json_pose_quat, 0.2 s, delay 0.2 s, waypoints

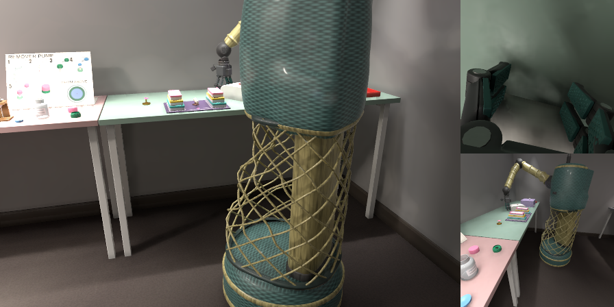R 623 -439 827, 1 -1 -100, -14 -99 0, 80. Base. Camera -579 1273 1233, 53 -77 -36, -83 -56 -1
{"arm": {"position": [0.623, -0.439, 0.827], "rotation": [0.002, 0.998, -0.068, 0.004], "gripper": 0.080}, "base": [0.000, 0.000, 0.000]}

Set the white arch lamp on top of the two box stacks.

{"arm": {"position": [0.607, -0.443, 0.827], "rotation": [0.006, 0.996, -0.090, 0.001]}}
